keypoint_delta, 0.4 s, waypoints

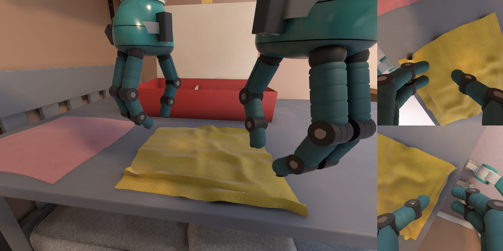R 90 85 153, -2 100 3, 32 4 -95, 29, tips 0 -24 146, 12 23 147, -12 23 147. L -56 82 257, 1 100 2, 59 -2 81, 30, tips 0 24 146, 12 -23 147, -12 -23 147. Base. Head 8 22. Camera 964, 0 37 93, 100 0 0

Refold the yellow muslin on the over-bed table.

R469503514490502476522498506t500500500i500500500m500500500 L520503553507500476486498514t500500500i500500500m500501500 B500500500
